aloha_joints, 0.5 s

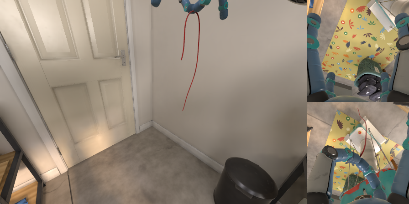R joints 86 62 -41 115 111 -115 -102, 386 -240 1118, 1 0 -100, -100 1 -1, 0, tips 0 -4 111, 86 0 116, 0 5 111, -87 0 116. L joints 78 78 -32 126 -60 113 -15, 330 278 1124, 0 1 -100, 0 -100 -1, 126, tips 0 73 123, 73 0 123, 0 -73 123, -73 0 123. Torso joints 411. Base. Head -25 23. Camera 177 -50 1040, 83 -39 -41, -42 -91 0
[1.366, 1.355, -0.555, 2.205, -1.043, 1.977, -0.255, 1.00, 0.000, 0.073, 0.123, 0.073, 0.000, 0.123, 0.000, -0.073, 0.123, -0.073, 0.000, 0.123, 1.500, 1.085, -0.715, 2.013, 1.940, -2.009, -1.772, 0.00, 0.000, -0.004, 0.111, 0.086, 0.000, 0.116, 0.000, 0.005, 0.111, -0.087, 0.000, 0.116, 0.411, 0.000, 0.000, 0.000, -0.439, 0.402]

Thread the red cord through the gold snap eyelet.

[1.344, 1.320, -0.587, 2.127, -1.105, 1.993, -0.319, 1.00, 0.000, 0.073, 0.123, 0.073, 0.000, 0.123, 0.000, -0.073, 0.123, -0.073, 0.000, 0.123, 1.499, 1.030, -0.756, 1.910, 1.881, -2.018, -1.839, 0.00, 0.000, -0.002, 0.109, 0.086, 0.000, 0.116, 0.000, 0.002, 0.109, -0.087, 0.000, 0.115, 0.411, 0.012, -0.005, 0.414, -0.438, 0.402]
